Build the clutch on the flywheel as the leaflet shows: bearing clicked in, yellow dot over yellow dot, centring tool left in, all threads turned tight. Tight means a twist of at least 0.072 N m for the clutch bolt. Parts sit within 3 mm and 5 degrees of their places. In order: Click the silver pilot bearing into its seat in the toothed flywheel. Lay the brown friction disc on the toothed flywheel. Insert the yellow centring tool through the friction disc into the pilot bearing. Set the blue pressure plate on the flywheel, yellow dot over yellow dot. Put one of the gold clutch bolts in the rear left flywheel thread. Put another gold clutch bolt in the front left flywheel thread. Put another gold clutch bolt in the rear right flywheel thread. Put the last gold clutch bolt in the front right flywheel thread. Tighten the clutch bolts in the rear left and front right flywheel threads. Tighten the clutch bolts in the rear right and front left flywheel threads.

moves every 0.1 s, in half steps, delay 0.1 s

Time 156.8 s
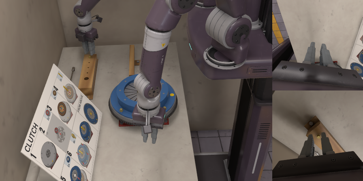C540 R429738603500600500586500450024e482637590 L498720446500600500403500525018e518597456

R502518500
R502510500
hold
hold
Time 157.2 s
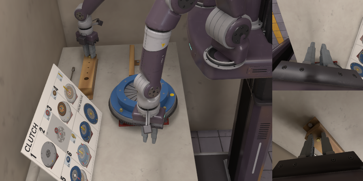C540 R429742603500600500586500450024e482641590 L498720446500600500403500525018e518597456

R502498500500502500476
hold
hold
hold
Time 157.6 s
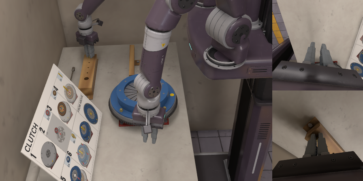C540 R429742603500600500586500449009e482642590 L498720446500600500403500525018e518597456

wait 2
R502492500
R502484500
R506472497
R513460493
R526450484500498500500
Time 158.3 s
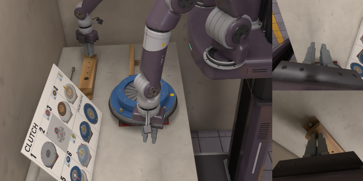C540 R429739603500600500586500449009e482638590 L497720446500600500403500525018e518597456

R541448472500496500500 L502498502
R564456456500492500500 L493500515
R582466443500490498500 L481502532
R594476434500486498500 L465504557
